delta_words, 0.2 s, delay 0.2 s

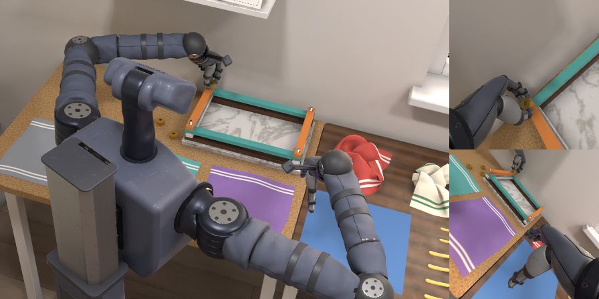R 309 1212 1144, 0 100 0, -4 0 100, 96, tips 15 -12 123, 21 106 124, 4 106 125, -13 107 122, -28 104 102. L 58 1276 1647, 0 100 0, -45 1 -89, 21, tips 17 -28 124, 24 -64 126, 5 -64 125, -10 -42 56, -22 -42 51. Base. Camera 2144, 5 69 72, 100 -8 0

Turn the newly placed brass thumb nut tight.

R right 0 L right 0 tipaway 0 open 19t498511500i499490499m501491500r500501503l500501504
